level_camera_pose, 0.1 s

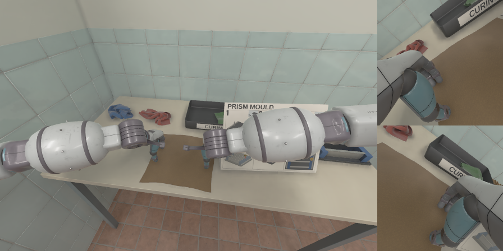R 87 564 432, 0 100 -1, 16 1 99, 60, tips 21 18 153, 30 98 154, 6 98 155. L -148 564 470, 0 100 -1, -15 -1 -99, 60, tips 21 -18 153, 30 -98 154, 6 -99 154. Base. Head 6 40. Camera 589, 0 64 77, 100 0 0
R522641358500600499516501599060t500500500i500500500m500500500 L463641367500600499485499401060t500500500i500500500m500500500 B500500500 E500500

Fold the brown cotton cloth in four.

hold
